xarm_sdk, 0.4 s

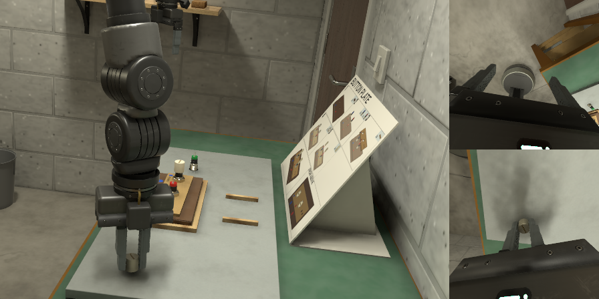R 83 -714 41, 0 -1 -100, 93 -37 0, 21. L 651 53 220, 0 0 -100, 0 -100 0, 110. Base. Camera -313 -1330 498, 64 69 -34, 76 -64 11
right.set_servo_cartesian([82.5, -713.9, 40.7, 179.7, 0.3, 68.1])
right.set_gripper_position(159)
left.set_servo_cartesian([651.4, 53.2, 220.0, -179.9, 0.0, 0.0])
left.set_gripper_position(850)
base.move(0.0, 0.0, 0.0)

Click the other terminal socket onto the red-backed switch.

right.set_servo_cartesian([101.3, -696.5, 106.3, 179.9, -0.1, 66.4])
right.set_gripper_position(3)
left.set_servo_cartesian([651.1, 53.6, 220.2, -180.0, 0.0, 0.0])
